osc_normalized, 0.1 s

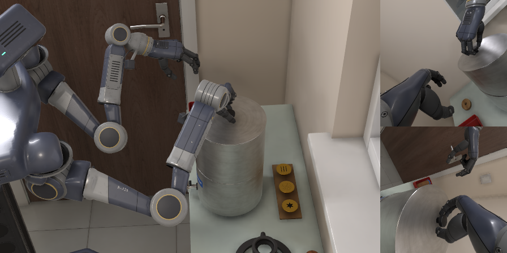R 602 -58 354, 48 -1 -88, 1 100 -1, 31, tips 15 23 124, 23 67 125, 6 70 125, -10 43 56, -22 41 51. L 531 148 375, 41 -5 -91, -85 33 -41, 59, tips 15 -10 124, 24 -83 125, 6 -84 125, -10 -40 66, -22 -39 60. Base. Camera 161 -1295 1569, 18 70 -69, 95 -30 -5

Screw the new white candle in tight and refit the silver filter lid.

[0.000, 0.000, 0.000, 0.000, 0.000, 0.000, -0.07, 0.000, -0.011, 0.000, 0.002, 0.029, 0.000, 0.000, 0.011, 0.000, 0.000, -0.004, 0.014, 0.000, -0.001, 0.010, 0.000, 0.000, 0.000, 0.000, 0.000, 0.000, -0.22, 0.000, 0.000, 0.000, 0.000, 0.000, 0.000, 0.000, 0.000, 0.000, 0.000, 0.000, 0.000, 0.000, 0.000, 0.000, 0.000, 0.000, 0.000]
